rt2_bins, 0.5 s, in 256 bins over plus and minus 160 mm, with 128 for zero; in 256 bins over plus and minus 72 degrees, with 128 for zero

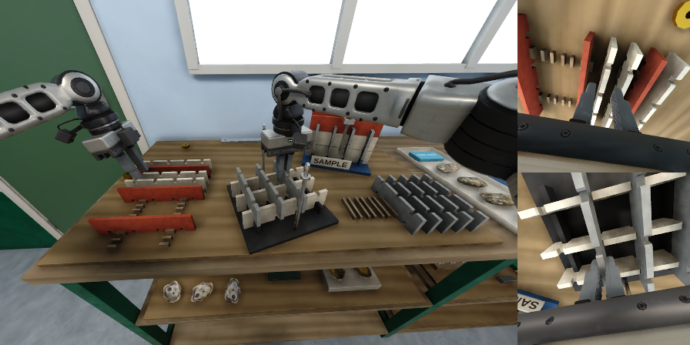R 509 13 942, 0 0 -100, -50 87 0, 7. L 452 399 943, 5 -21 -98, 98 22 0, 24. Base. Head 10 36. Camera 126 15 1213, 80 14 -58, 17 -99 0

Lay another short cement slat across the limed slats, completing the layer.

0 128 127 148 129 127 128 198 128 128 128 128 128 128 200 128 128 128 128 128
